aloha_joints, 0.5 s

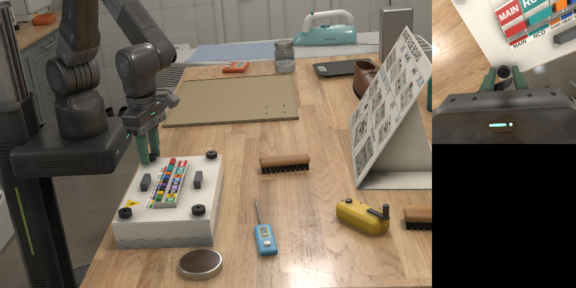R joints 42 34 99 0 47 -21, 336 -338 937, 0 0 -100, -36 -93 0, 35. Torso joints 481. Base. Camera 652 -1546 1460, -12 92 -38, 99 9 -10
[0.734, 0.601, 1.725, -0.001, 0.814, -0.366, 0.32, 0.481, 0.000, 0.000, 0.000]

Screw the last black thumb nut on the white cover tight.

[0.736, 0.599, 1.726, 0.001, 0.811, -1.420, 0.32, 0.481, 0.000, 0.000, 0.000]
